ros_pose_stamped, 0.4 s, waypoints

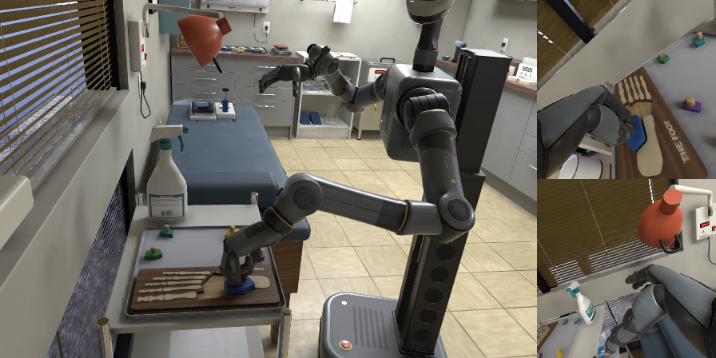R 479 -45 1131, 24 80 -54, 97 -18 17, 96, tips 17 -13 122, 29 106 124, 6 107 125, -18 107 121. L 463 616 870, 7 2 -100, -89 -45 -7, 1, tips 17 -37 123, 24 -55 125, 6 -55 125, -13 -42 57. Camera 333 1336 1414, 10 -91 -40, -99 -14 6
right_pose: {position: {x: 0.4788, y: -0.0451, z: 1.1305}, orientation: {x: -0.648, y: -0.593, z: -0.409, w: 0.247}}
right_gripper: {position: 0.0960}
right_thumb: {thumb_x: 0.0168, thumb_y: -0.0127, thumb_z: 0.1219}
right_index: {index_x: 0.0291, index_y: 0.1059, index_z: 0.1235}
right_middle: {middle_x: 0.0056, middle_y: 0.1070, middle_z: 0.1246}
right_ring: {ring_x: -0.0180, ring_y: 0.1068, ring_z: 0.1211}
left_pose: {position: {x: 0.4634, y: 0.6157, z: 0.8702}, orientation: {x: -0.850, y: 0.525, z: -0.022, w: 0.028}}
left_gripper: {position: 0.0014}
left_thumb: {thumb_x: 0.0168, thumb_y: -0.0373, thumb_z: 0.1232}
left_index: {index_x: 0.0242, index_y: -0.0553, index_z: 0.1248}
left_middle: {middle_x: 0.0056, middle_y: -0.0550, middle_z: 0.1248}
left_ring: {ring_x: -0.0135, ring_y: -0.0419, ring_z: 0.0568}

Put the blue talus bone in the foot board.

right_pose: {position: {x: 0.4789, y: -0.0450, z: 1.1305}, orientation: {x: -0.648, y: -0.593, z: -0.409, w: 0.247}}
left_pose: {position: {x: 0.4653, y: 0.6145, z: 0.8690}, orientation: {x: -0.842, y: 0.539, z: -0.024, w: 0.024}}
left_gripper: {position: 0.0000}
left_thumb: {thumb_x: 0.0184, thumb_y: -0.0489, thumb_z: 0.1192}
left_index: {index_x: 0.0233, index_y: -0.0485, index_z: 0.1216}
left_middle: {middle_x: 0.0056, middle_y: -0.0488, middle_z: 0.1219}
left_ring: {ring_x: -0.0134, ring_y: -0.0420, ring_z: 0.0567}
